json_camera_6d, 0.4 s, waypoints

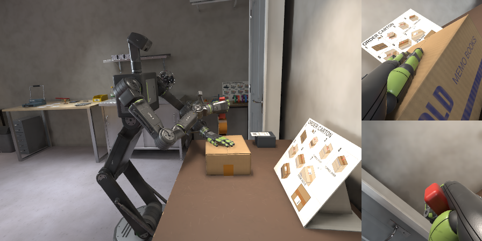R 285 -118 1339, 54 -26 80, 82 -3 -57, 61, tips 15 -36 106, 21 41 65, 6 38 67, -8 32 65, -18 27 72. L 212 184 1206, 33 93 -16, -50 32 80, 30, tips 57 -104 74, 26 -144 96, 5 -153 100, -19 -145 97, -40 -123 86. Base. Camera 528, -7 -97 -23
{"right": {"position": [0.285, -0.118, 1.339], "rotation": [-0.173, -0.965, -0.197, 0.824, -0.033, -0.565], "gripper": 0.061, "thumb": [0.015, -0.036, 0.106], "index": [0.021, 0.041, 0.065], "middle": [0.006, 0.038, 0.067], "ring": [-0.008, 0.032, 0.065], "little": [-0.018, 0.027, 0.072]}, "left": {"position": [0.212, 0.184, 1.206], "rotation": [-0.801, 0.180, -0.571, -0.502, 0.316, 0.805], "gripper": 0.030, "thumb": [0.057, -0.104, 0.074], "index": [0.026, -0.144, 0.096], "middle": [0.005, -0.153, 0.100], "ring": [-0.019, -0.145, 0.097], "little": [-0.040, -0.123, 0.086]}, "base": [0.000, 0.000, 0.000]}

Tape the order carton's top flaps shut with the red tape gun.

{"right": {"position": [0.286, -0.131, 1.332], "rotation": [-0.164, -0.977, -0.137, 0.825, -0.060, -0.561], "gripper": 0.064, "thumb": [0.016, -0.036, 0.107], "index": [0.021, 0.044, 0.062], "middle": [0.005, 0.041, 0.062], "ring": [-0.009, 0.035, 0.058], "little": [-0.017, 0.027, 0.071]}, "left": {"position": [0.211, 0.200, 1.212], "rotation": [-0.800, 0.192, -0.568, -0.506, 0.293, 0.811], "gripper": 0.029, "thumb": [0.058, -0.102, 0.076], "index": [0.027, -0.141, 0.099], "middle": [0.004, -0.153, 0.103], "ring": [-0.015, -0.141, 0.102], "little": [-0.040, -0.122, 0.085]}, "base": [0.000, 0.000, 0.000]}
